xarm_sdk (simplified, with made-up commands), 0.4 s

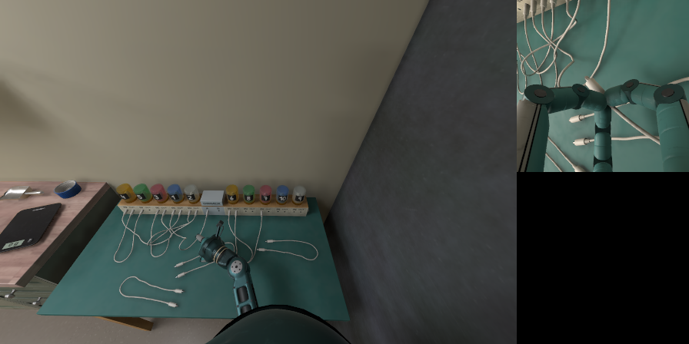R 368 348 67, 30 67 -68, -15 -67 -72, 0, tips 0 -4 134, 9 5 138, -9 5 138. Base. Head 17 43. Camera 109 25 801, 70 22 -68, 30 -96 0
arm.set_servo_cartesian([367.8, 347.8, 66.8, -133.2, -5.9, -18.7])
arm.set_gripper_position(2)
arm.move_thumb(0.0, -4.4, 133.8)
arm.move_index(9.0, 5.2, 138.0)
arm.move_middle(-9.2, 5.3, 137.8)
base.move(0.0, 0.0, 0.0)
head.move(17.2, 42.9)

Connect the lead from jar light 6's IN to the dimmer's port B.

arm.set_servo_cartesian([413.2, 353.4, 73.2, -129.7, -4.9, -36.4])
arm.set_gripper_position(97)
arm.move_thumb(0.0, 11.7, 120.8)
arm.move_index(-18.0, -9.8, 109.0)
arm.move_middle(16.8, -9.7, 109.8)
base.move(0.1, 0.0, 0.0)
head.move(17.1, 42.9)
